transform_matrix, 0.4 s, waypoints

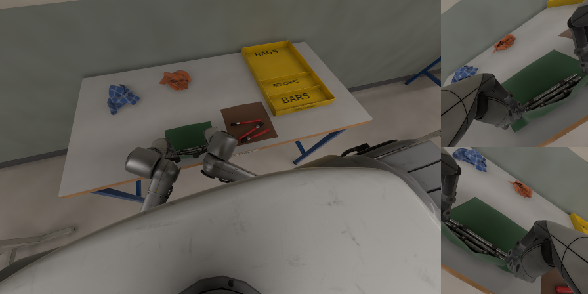R 409 -65 856, -1 7 -100, 100 -7 -2, 0, tips 18 47 132, 26 53 135, 3 50 133, -12 46 128. L 421 108 855, -2 -7 -100, -100 7 2, 0, tips 19 -53 133, 28 -57 137, 7 -56 134, -11 -46 129. Base. Camera 111 -19 1462, 42 -14 -90, -31 -95 0
right matrix: 0.068 0.998 -0.013 0.409 0.995 -0.067 0.073 -0.065 0.072 -0.018 -0.997 0.856; gripper: 0.000; thumb: 0.018 0.047 0.132; index: 0.026 0.053 0.135; middle: 0.003 0.050 0.133; ring: -0.012 0.046 0.128
left matrix: -0.072 -0.997 -0.025 0.421 -0.995 0.073 -0.072 0.108 0.074 0.020 -0.997 0.855; gripper: 0.000; thumb: 0.019 -0.053 0.133; index: 0.028 -0.057 0.137; middle: 0.007 -0.056 0.134; ring: -0.011 -0.046 0.129
base: 0.000 0.000 0.000

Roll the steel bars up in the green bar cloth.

right matrix: 0.083 0.972 -0.218 0.430 0.994 -0.065 0.088 -0.068 0.072 -0.224 -0.972 0.852; thumb: 0.022 0.080 0.112; index: 0.018 0.028 0.122; middle: 0.005 0.042 0.129
left matrix: -0.058 -0.970 -0.235 0.443 -0.996 0.071 -0.048 0.107 0.063 0.231 -0.971 0.851; thumb: 0.024 -0.091 0.109; index: 0.018 -0.029 0.123; middle: 0.006 -0.047 0.129; ring: -0.011 -0.047 0.129
